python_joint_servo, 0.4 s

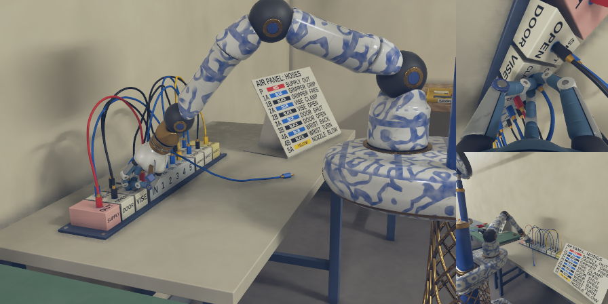R joints -28 61 -24 86 -7 1 36, 727 85 70, 63 -12 -77, 77 -6 63, 0, tips 0 0 139, 11 5 145, -12 4 145. Torso joints 596. Base. Camera 110 1279 530, 27 -92 -27, -96 -27 -3
arm.servo_j([-0.497, 1.062, -0.411, 1.503, -0.121, 0.014, 0.620])
arm.gripper.move(0.000)
arm.move_thumb(0.000, 0.000, 0.139)
arm.move_index(0.011, 0.005, 0.145)
arm.move_middle(-0.012, 0.004, 0.145)
torso.move(0.596)
base.move(0.000, 0.000, 0.000)

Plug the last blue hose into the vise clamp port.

arm.servo_j([-0.491, 1.044, -0.399, 1.510, -0.127, 0.033, 0.612])
arm.move_thumb(0.000, -0.009, 0.142)
arm.move_index(0.003, 0.001, 0.139)
arm.move_middle(-0.003, 0.001, 0.139)
